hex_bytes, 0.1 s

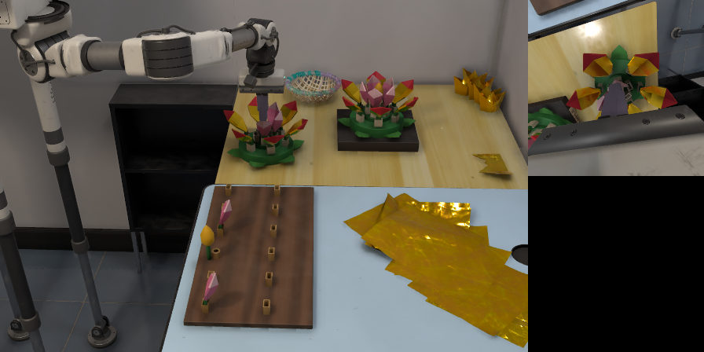R -25 813 1574, 1 100 0, -100 1 9, 0. Base. Camera 942, -1 54 84, 100 3 0

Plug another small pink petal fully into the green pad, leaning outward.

8068027BD8018037F2FF0800800800
